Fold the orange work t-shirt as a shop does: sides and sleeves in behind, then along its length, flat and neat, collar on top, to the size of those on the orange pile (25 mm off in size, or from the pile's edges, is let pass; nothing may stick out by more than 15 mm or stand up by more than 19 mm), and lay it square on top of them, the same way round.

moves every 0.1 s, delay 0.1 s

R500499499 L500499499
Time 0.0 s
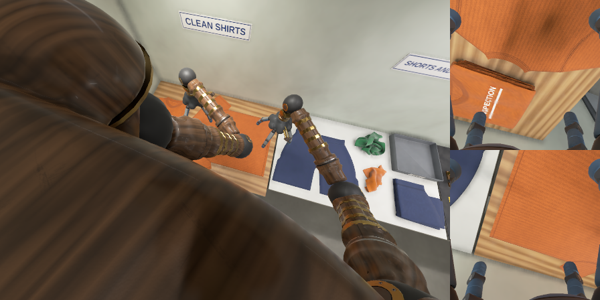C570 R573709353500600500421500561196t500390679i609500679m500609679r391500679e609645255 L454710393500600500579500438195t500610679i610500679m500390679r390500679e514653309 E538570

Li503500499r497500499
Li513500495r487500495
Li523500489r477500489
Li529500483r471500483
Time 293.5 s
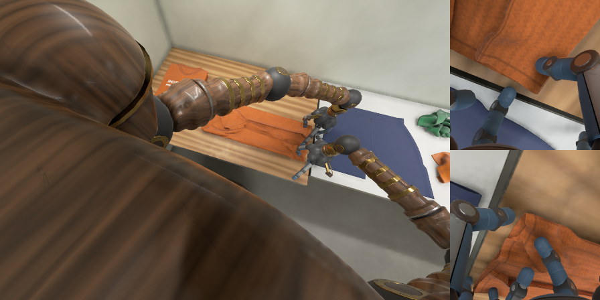C570 R613709313492599512419487558045t500468678i646500657m500533679r354500658e652609211 L631709359492600500419493559045t500533679i646500658m500468678r354500658e539603346 E538570

R496501502t500503501m500495500 L496499501t500495500
R495501502501500501500t500504501m500494500 L495499502500500501500t500495500m500504500
R495501502t500504501m500494500 L495499502t500495500m500504500
R496501502501500502500t500504501m500494500 L496499501501500501500t500495500m500504500
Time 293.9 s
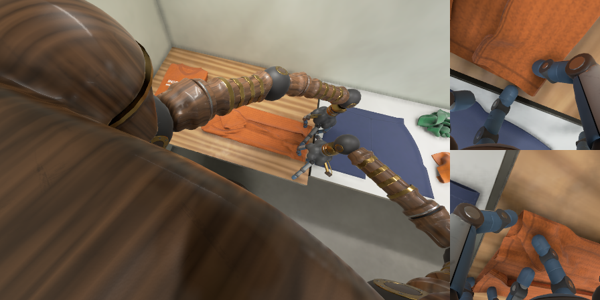C570 R612709314492599512419486558034t500474679i646500657m500527679r354500658e652609211 L630709360491600500419493559034t500526679i646500658m500473678r354500658e538603347 E538570

R496501502t500505500m500494499 L496499501t500495500m500504500
R496501502502500501500t500505500m500494499 L495498501t500495500m500504501
R495501502502500501500t500504500m500494500 L495498501t500495500m500504501
R495500501501500502500t500504501m500495500 L496499501501500501500t500495500m500505500
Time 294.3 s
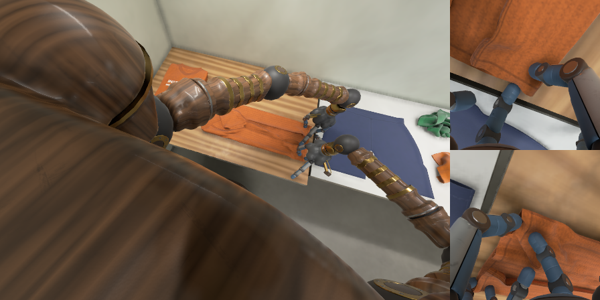C570 R611709315490599514420484557019t500481678i646500657m500520679r354500658e651610211 L629709361490600501419491559023t500520679i646500658m500477679r354500658e538603348 E538570

R496500501501500502500t500504501m500495500 L496499502t500495500m500506500
R496500501502500502500t500504501m500495500 L495499501t500495500m500506500
R496500502502500502500t500505500m500495500 L495499501501501501500t500494500m500506500
R495500502502500503500t500505500m500494500 L496499501t500494499m500507499
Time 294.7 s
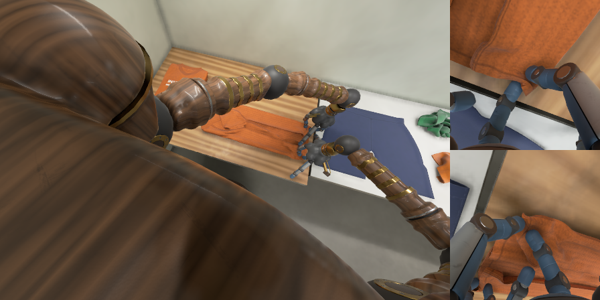C570 R610709315488598516420481557007t500487679i646500657m500514679r354500658e651611210 L628709361489599502420490559011t500514679i646500658m500483680r354500658e537603348 E538570

R496500501502500503500t500505500m500494500 L496499501501500501500t500494499m500507499
R497499501503500503500t500505500m500494500 L495499502501500502500t500494499m500507499
R497500501503499504500t500506499m500492500 L496500501501500502500t500494499
R497500501t500508498m500489497 L497500500501500502500t500494497i499500500m499510495
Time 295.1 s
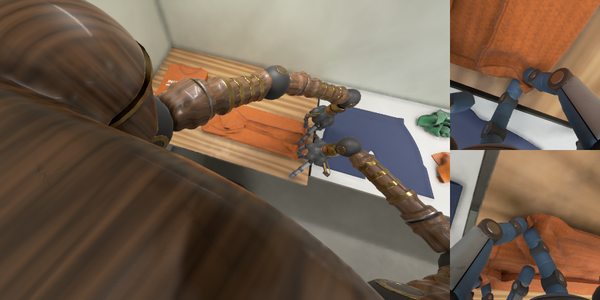C570 R609709316483597519421475556000t500491680i646500657m500510681r354500658e650612207 L627708363487599504420487559004t500510680i646500658m501486681r354500658e538602347 E538570

Rt500515491i495500504m500476487r505500504 L497501500501500501500t500484490i495500505m499524485r505500504
Rt500525484i492500506m500462476r507500506 Lt500476484i492500506m499536475r507500506
Rt500529480i492500506m500455470r508500506 Lt500474482i492500506m499539471r508500506
Ri492500506r508500506 Li492500506r508500506
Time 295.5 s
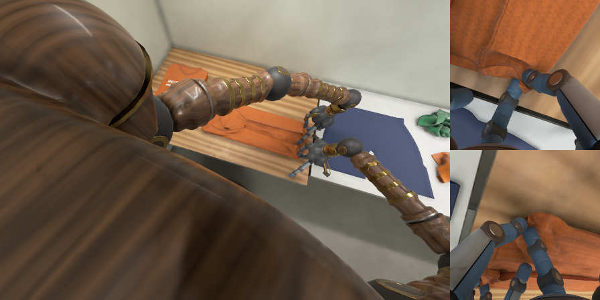C570 R609708316481596519421474555000t500491681i640500662m500508683r359500662e650613206 L626709363485599505420486559000t500507679i639500663m501489680r359500662e539602346 E538570

R499502500i492500506r508500506 L498499499i492500505r508500506
Ri492500505r508500505 Li492500505r508500505
Ri492500505m500458470r508500505 Li492500505r508500505
R498501500i492500505r508500505 L497499500i492500505r508500505
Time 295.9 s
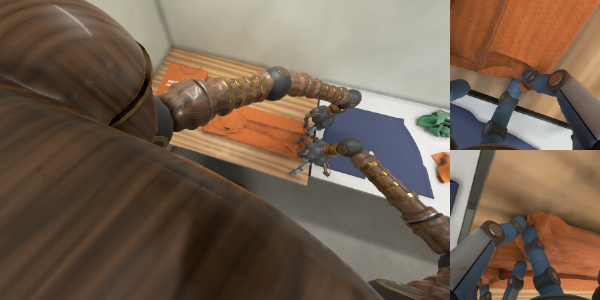C570 R609708316481596519421473555000t500489682i630500669m500507682r370500669e650613206 L627709363485599505420485559000t500507679i630500669m502488680r370500669e539602346 E538570

R496499500i492500504r508500505 L495496501i492500504r508500505
R494495501i492500504r509500505 L493492502i492500504r509500505
R492491502500500499500i493500504r508500504 L491490502499500499500i493500504e493494513
R491488502499500498500 L490488502i495500503r504500502
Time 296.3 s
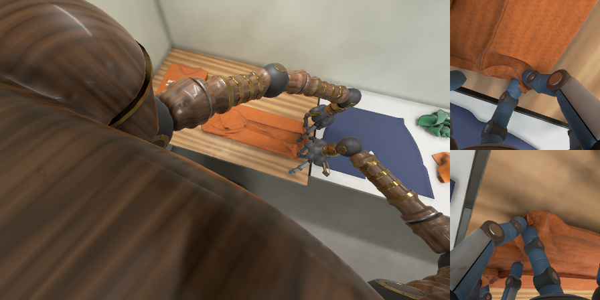C570 R607707317481596519421474555000t500489682i621500674m500507682r379500675e650613206 L625707363486599505420486559000t500507679i620500674m502488680r380500675e537602349 E538570

R490487503i496500502r504500502 L489486502499500499500r503500501
R489487503 L489486503499500499500i498500501
R489488502499500499500i498500501 L489487503499500499500r502500501
R489488502 L490487502499500499500
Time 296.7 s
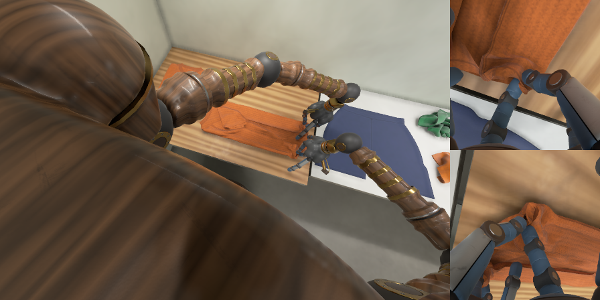C570 R603701318483597518421476556000t500489682i616500677m500507682r384500677e651611209 L621701364487599504420488559000t500507679i616500677m502488680r384500677e531599358 E538570

R489487503499500499500 L489487503499500499500
R490488503e502494512 L490488503
R490489502499500499500 L490489503499500500500
R492491501 L491490502499500499500
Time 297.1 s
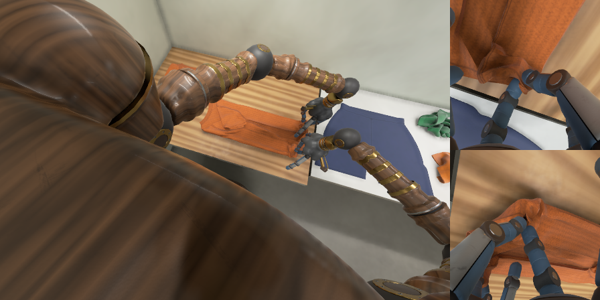C570 R599696319485597517421477556000t500489682i616500677m500507682r385500677e652609213 L617696366489599503420489559000t500507679i616500677m502488680r384500677e525597364 E538570

R494492502500500499500 L493492502
R495494501 L495494502
hold
hold
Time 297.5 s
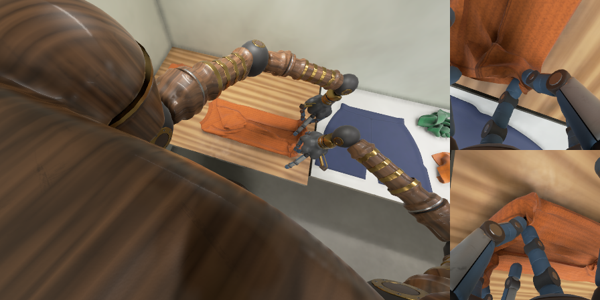C570 R597694319486598517420479557000t500489682i616500677m500507682r385500677e653608215 L615694367490599502420490559000t500507679i616500677m502488680r384500677e521596367 E538570

hold
hold
hold
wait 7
R496496501 L496496500
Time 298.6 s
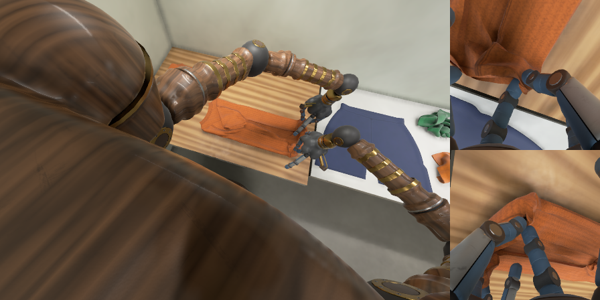C570 R597694319486597517420478556000t500489682i616500677m500507682r385500677e652608215 L615694366489599502420490559000t500507679i616500677m502488680r384500677e521596367 E538570

R494493502499500499500 L494493501
R492491502 L492491502499500499500
R491490502 L490490503
R490489502499500499500 L490489503499500499500
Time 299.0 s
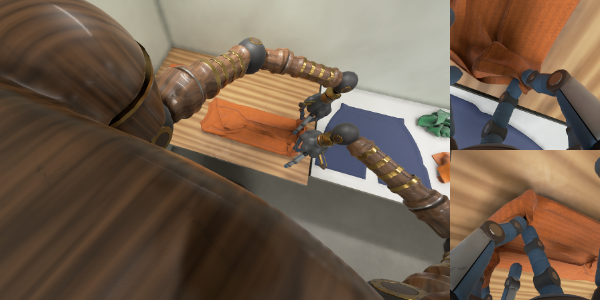C570 R595691320486598516420479557000t500489682i616500677m500507682r385500677e653607217 L613691367490600502420491559000t500507679i616500677m502488680r384500677e518595370 E538570

R489488502 L490488503e492495507
R488487503499500499500 L488487503499500499500e491493509
R488487503499500498500 L487485504
R487486504499500498500 L487484505499500499500
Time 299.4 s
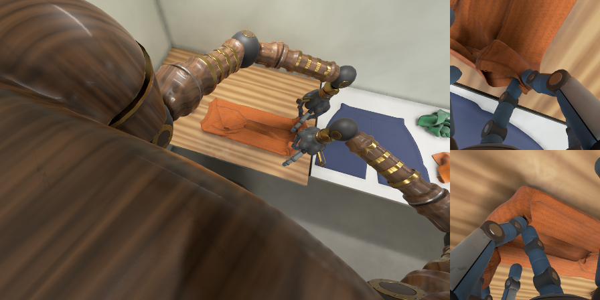C570 R591686321488598515420482557000t500489682i616500677m500507682r385500677e653606222 L608686369492600501420493559000t500507679i616500677m502488680r384500677e513593374 E538570

R486484504499500498500 L486484505499500499500
R485483504 L485484505499500499500
R485483504499500498500 L484483505498500499500
R483482505499500498500 L484482505498500499500
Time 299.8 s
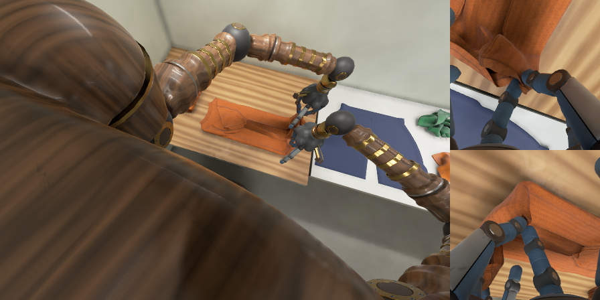C570 R586679323490599514420484557000t500489682i616500677m500507682r385500677e653604228 L603679371494600499420495559000t500507679i616500677m502488680r384500677e506590379 E538570

R483482505498500498500 L483482505499500499500
R483483504 L483482505499500498500e482492510
R482482504499500498500 L482481506e481490510
R482481505499500498500 L482481506498500499500
